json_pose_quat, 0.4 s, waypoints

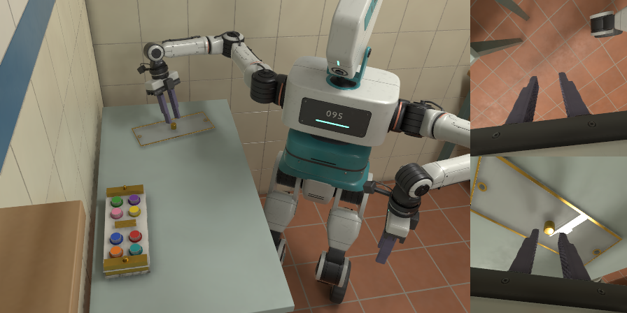R 32 -590 53, 11 29 -95, -94 33 0, 36. L 449 210 113, 0 0 -100, -100 3 0, 38. Base. Camera 1256 33 1014, -73 -22 -64, -32 94 5
{"right": {"position": [0.032, -0.590, 0.053], "rotation": [0.128, -0.571, 0.806, 0.089], "gripper": 0.036}, "left": {"position": [0.449, 0.210, 0.113], "rotation": [0.001, 0.696, -0.718, -0.001], "gripper": 0.038}, "base": [0.000, 0.000, 0.000]}

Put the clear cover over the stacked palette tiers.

{"right": {"position": [0.032, -0.592, 0.026], "rotation": [0.128, -0.570, 0.807, 0.088]}}
